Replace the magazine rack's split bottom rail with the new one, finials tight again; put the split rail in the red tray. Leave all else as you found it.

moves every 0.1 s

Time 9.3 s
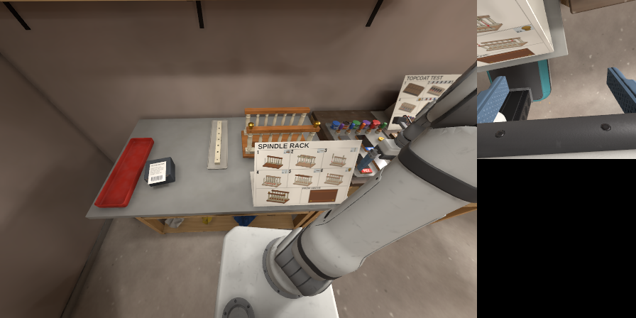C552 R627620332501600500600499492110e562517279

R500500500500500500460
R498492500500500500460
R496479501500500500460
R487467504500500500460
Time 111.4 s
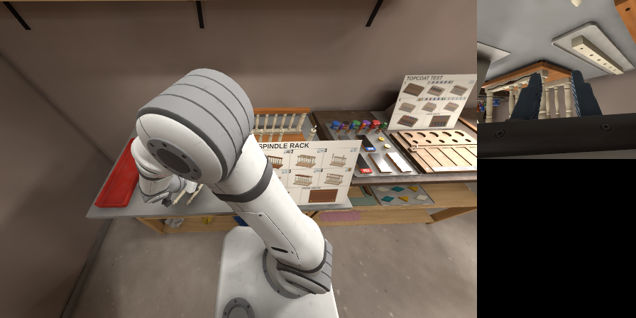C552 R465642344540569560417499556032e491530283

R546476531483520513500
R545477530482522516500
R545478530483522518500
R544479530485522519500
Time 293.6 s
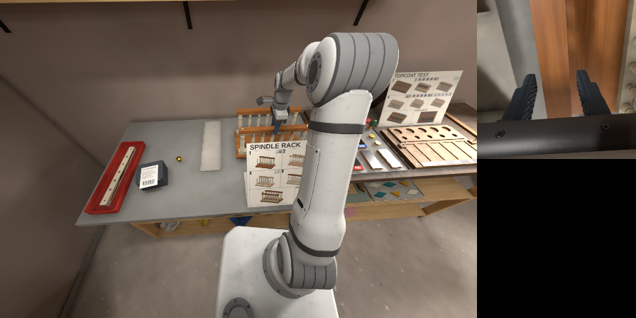C552 R545630397500600500493500600044e542528314

R500473500
R503458501500503500500
R508453505500509500500
R516459511500518500500
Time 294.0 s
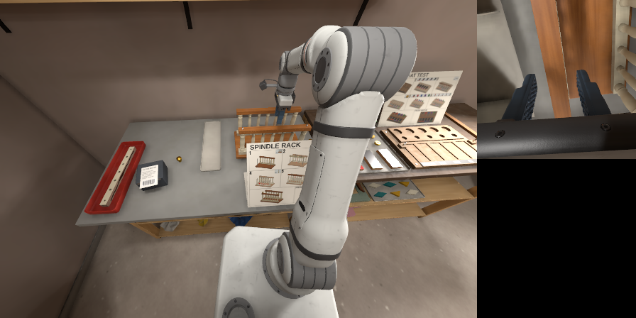C552 R547613399500600501503499600044e543526310

R526470517500528500500
R534483519500535500500
R537493519500538500500
R538500518500539499500
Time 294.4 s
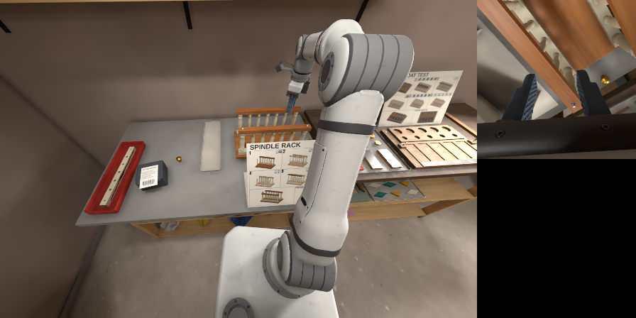C552 R562606407500600501553499585044e547529315

R539505516500539499500
R539508514500538500500
R539511512500538500500
R538514511500539500500
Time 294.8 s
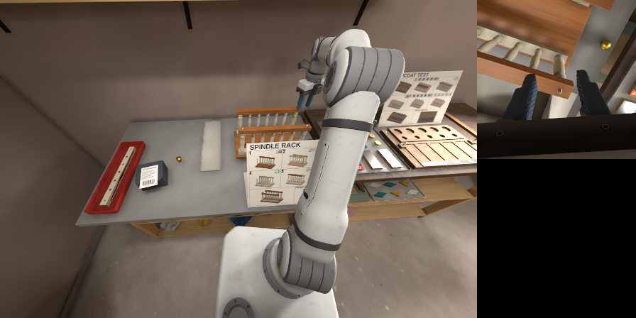C552 R579610413500600500591500541044e555535323

R537517510500539500500
R536520508500538499500
R534523507500538499500
R531526506501539500500
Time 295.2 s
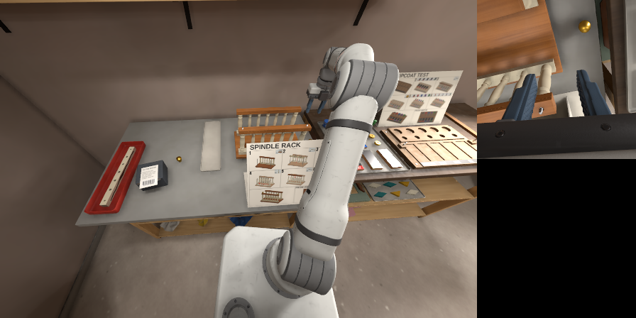C552 R594620416501600500599499484044e563543329

R528530505501539500500
R525533504500538500500
R522535504500538499500
R518537503500539499500
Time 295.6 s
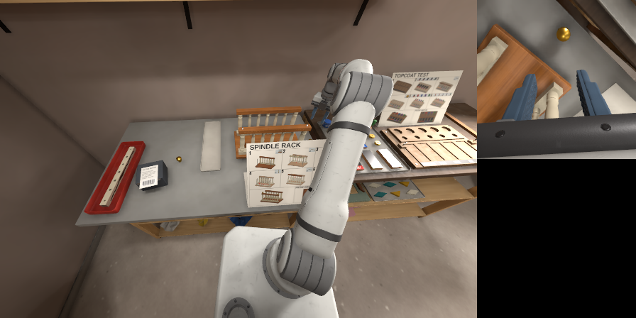C552 R605635418501600500573499432044e569551334

R514539501500539500500
R510543501500536500500
R507548501500531500500
R505546501501523500500
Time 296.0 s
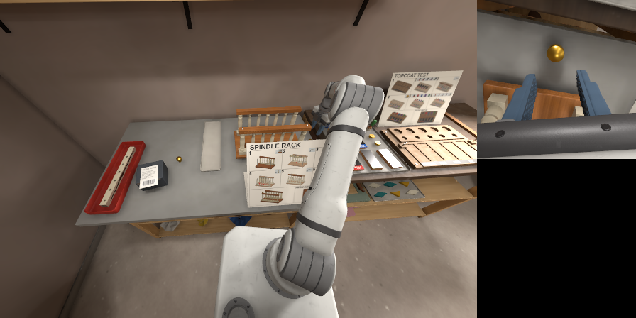C552 R609654419500600499531499405044e574559339

R503538501501513500500
R501525500
R500511500
hold
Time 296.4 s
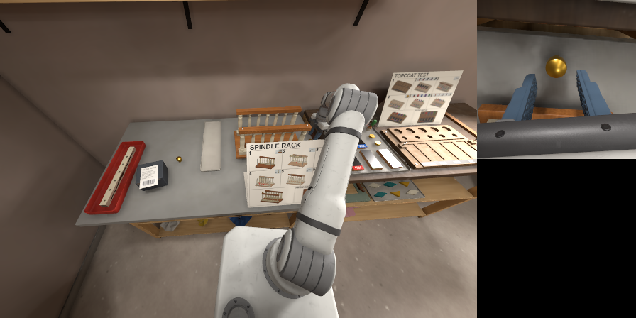C552 R609663419500600500524500403044e575564342

hold
R500511500
R501522500
R501527500
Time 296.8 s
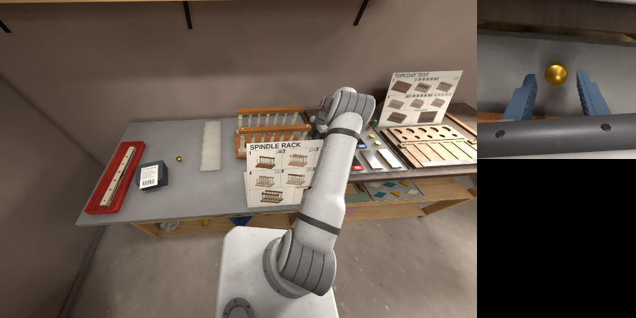C552 R610670419500600500524500403044e576567343

R501523500500500499500
R500516500
R500508500
hold
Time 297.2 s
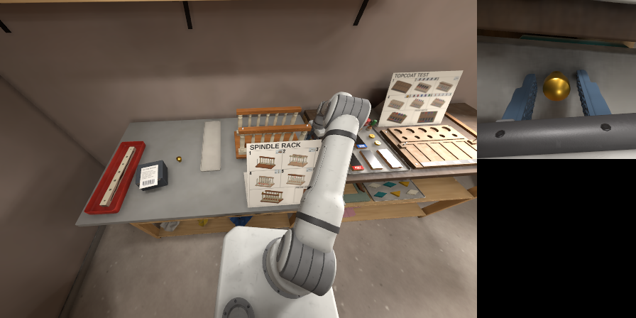C552 R610676419501600500524500403044e577570345

hold
R500499500500500500460
R499500500500500500460
R499500500500500500460
R500500500500500500460
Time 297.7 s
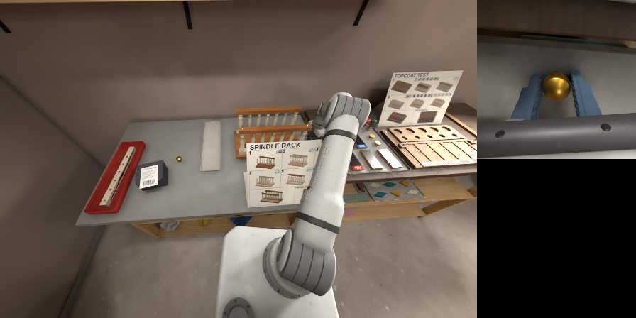C552 R610676419501600500524500403028e577570345

hold
hold
hold
hold
R500491499
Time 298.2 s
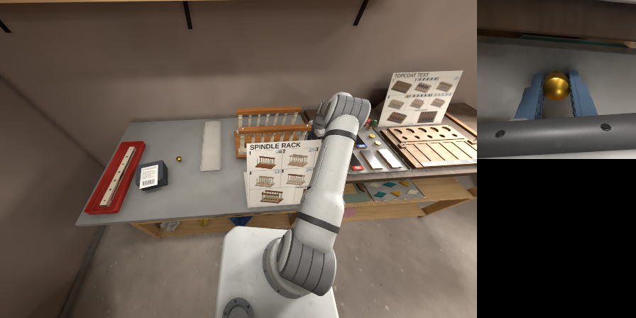C552 R610676419501600500524500403026e577570345

R500481499
R500471500
R500464500500499500500
R500455500500496500500
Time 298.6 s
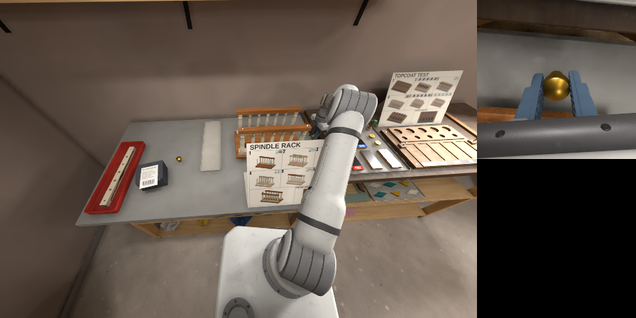C552 R610665419501600500524500403026e575565342

R500450499500491500500
R500457498500479500500
R500468498500468500500
R500475498499463500500
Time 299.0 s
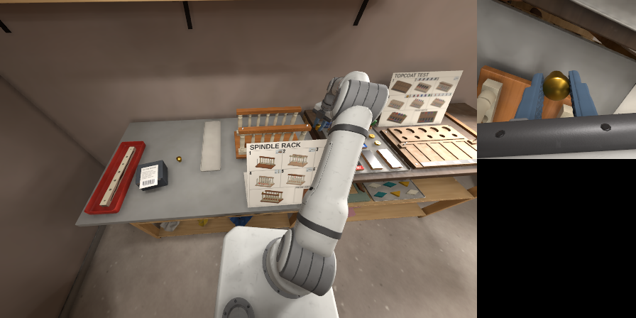C552 R610645418501600501558500419026e573557337

R500478498499461500500
R499480498500460500500
R499479498500461500500
R498479497500461500500
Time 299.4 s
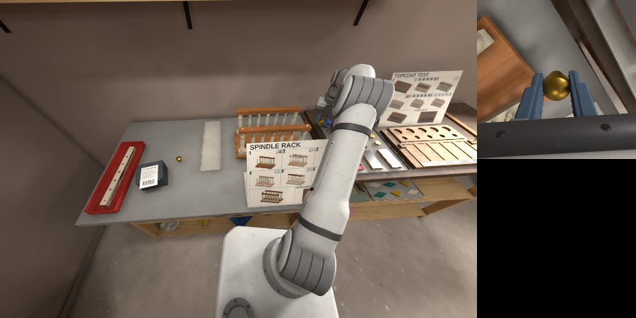C552 R609636417501600500594499465026e573553335

R497480496500460500500
R496479496500460500500
R496480495499461500500
R495480495499461500500
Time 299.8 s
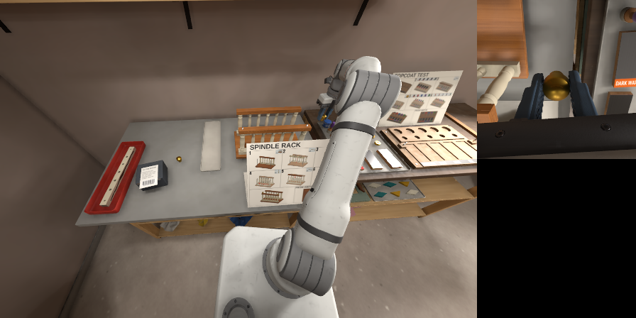C552 R608627415501600500597499524026e571549332

R493481495500460500500
R491482493500460500500
R490483493500461500500
R489484493500461501500
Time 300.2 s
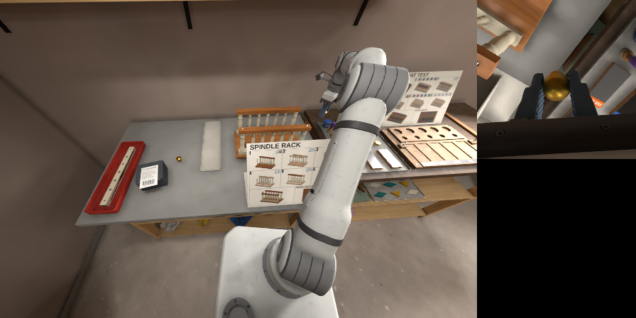C552 R604620413501600501567499575026e568544328

R488484492500460501500
R487485491500460500500
R486486491500461500500
R485488491500461500500
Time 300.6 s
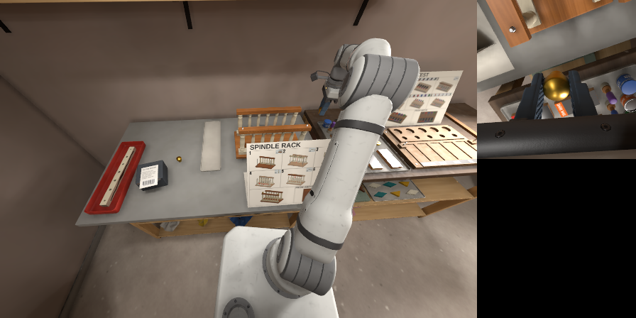C552 R598614409500600500513500599026e565539324

R485489491500460500500
R484490490500460500500
R483492490500461500500
R483494489500461500500
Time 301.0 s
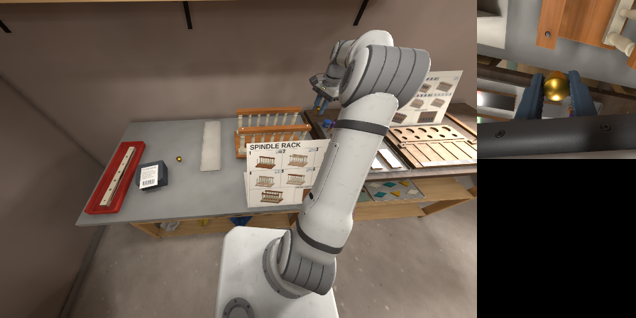C552 R591610405500600500455500589026e561534319

R483497489500461500500
R483505488500462500500
R485514489500466500500
R490521493500478500500
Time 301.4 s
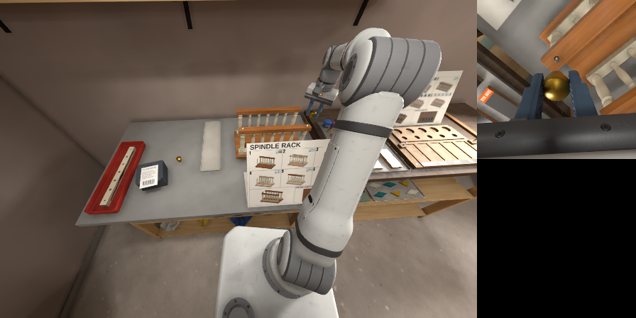C552 R584614400501600501416500554026e557530314

R495525497500490501500
R499517499500496501500
R501505499500499500500
R500499499
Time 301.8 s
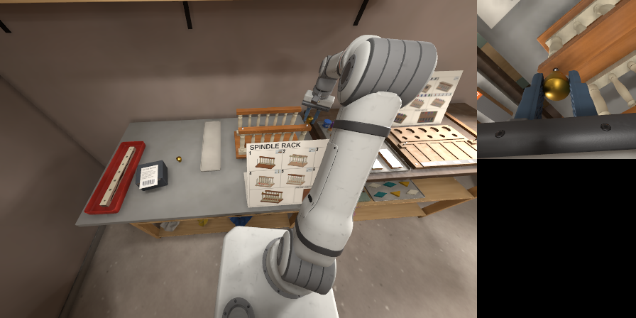C552 R584620400500600500413500549026e557531315

hold
hold
hold
R500500500
R500503500
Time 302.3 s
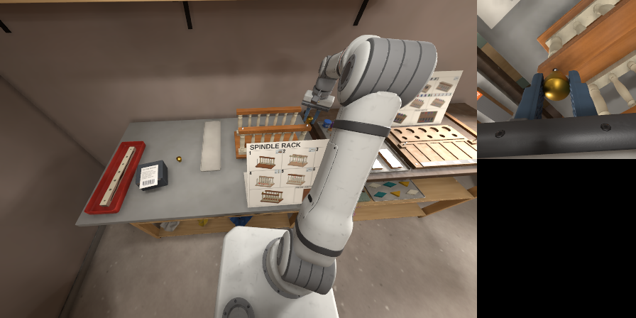C552 R583620400500600500413500549026e557531315

R500505500
R500505500
R500505500
R500505500
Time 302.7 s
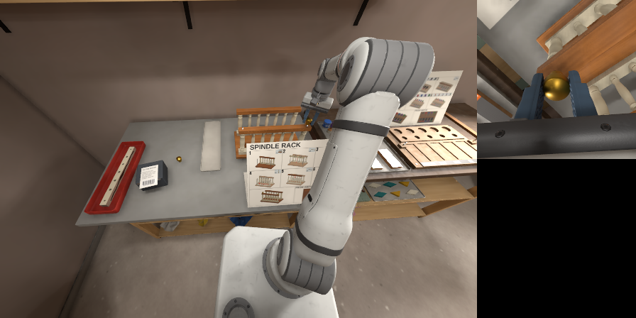C552 R583622400500600500413500549026e557531316

R500505500
R500505500
R500498500
hold
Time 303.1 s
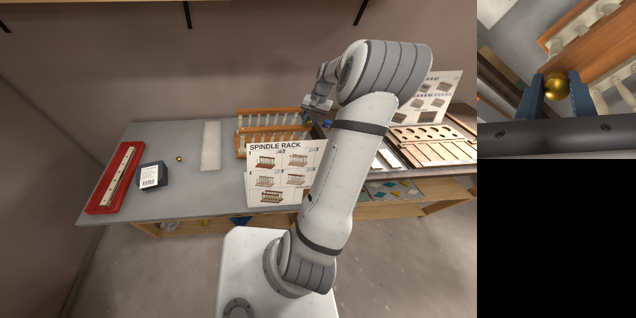C552 R584624400500600500413500550027e557532316

hold
hold
hold
hold
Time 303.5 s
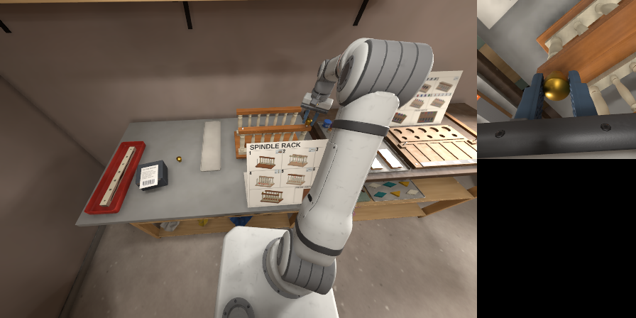C552 R584623400500600500413500549026e557531316

hold
R500501499
R500501499
R500501500
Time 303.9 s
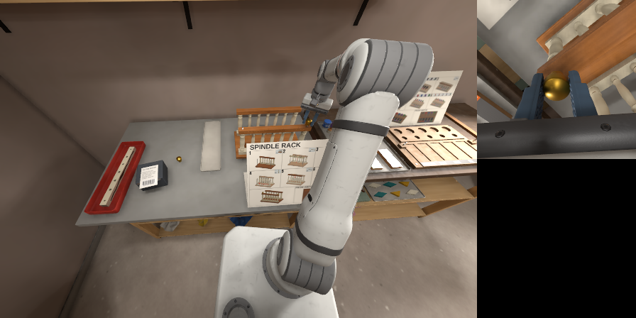C552 R584623400500600500413500549026e557531316

R500502500
R500502500
R500502499
R500502499
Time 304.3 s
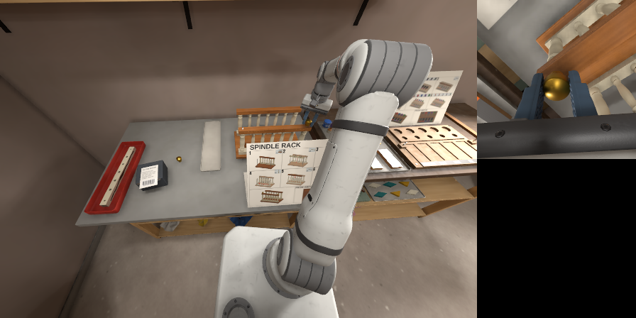C552 R584624400500600500413500549026e558531317

R500501500
R500502500
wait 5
R501502500
hold
R500502499
hold
R499502499
hold
R499502500
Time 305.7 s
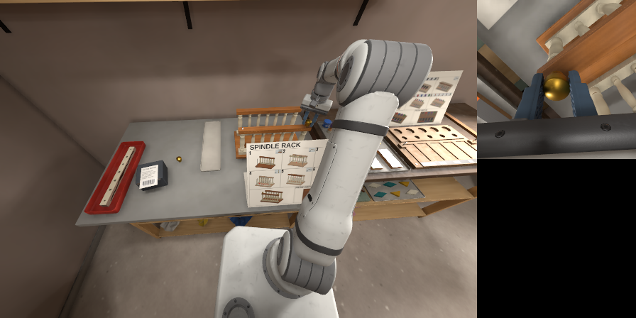C552 R584624400500600501413500549026e557531317

R498502501
R499502501
hold
R500502502
hold
R501501502
R502502502
R502502501
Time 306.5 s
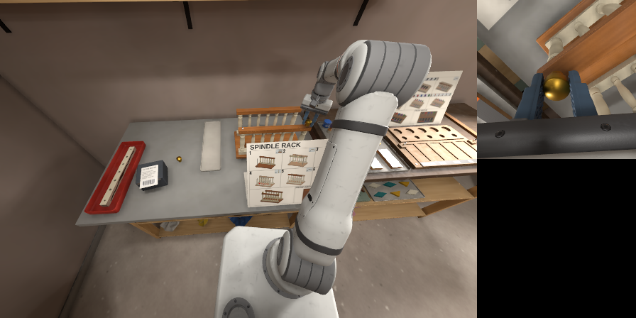C552 R584624400500600500413500549026e558532317

hold
R502502500
R501502500
R500502499
hold
R499502499
hold
R499502498
hold
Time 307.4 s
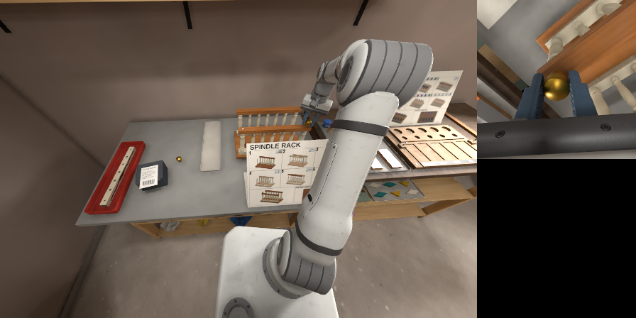C552 R584624400500600501413500549026e557531316

R498501497
R497502496
R500499499500500500500
hold
hold
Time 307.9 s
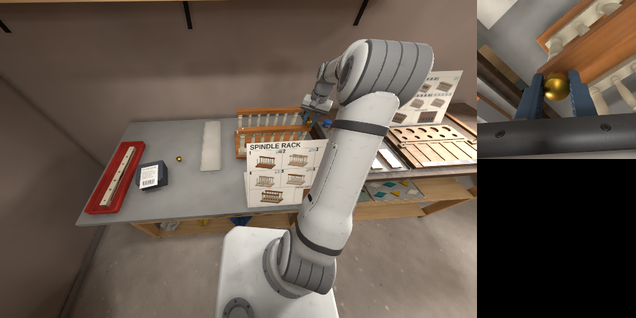C552 R584624400500600501413500549026e557531316

hold
hold
R500499500500504500500
R500499500500523500500
R500499500500544500500
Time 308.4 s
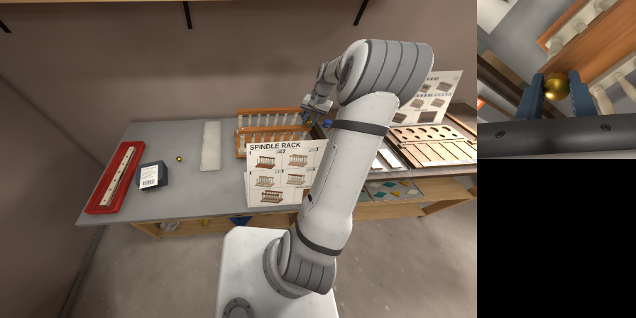C552 R584624400500600501421500562026e557531316

R500499500500553500500
R500499500500555500500
R500499500500556501500
R500499500500556501500
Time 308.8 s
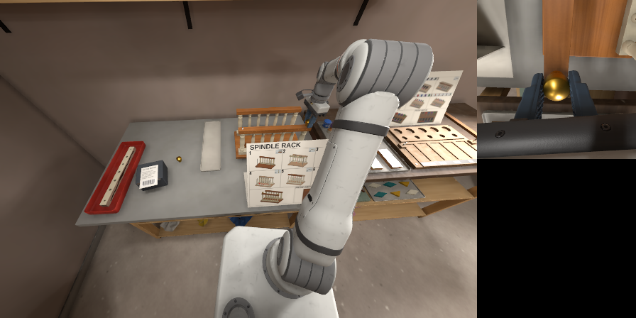C552 R584624400500600501491499600026e557531316

R500499500500555500500
R500499500500555500500
R500499500500555500500
R500499500500555500500
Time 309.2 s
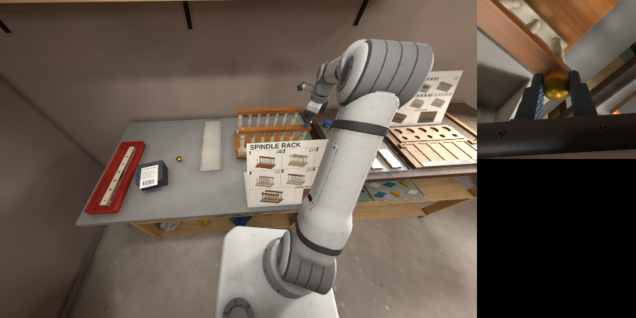C552 R584624400501600501568499574026e557531316

R500499500500556501500
R500499500500556501500
R500499500500555501500
R500499500500555501500
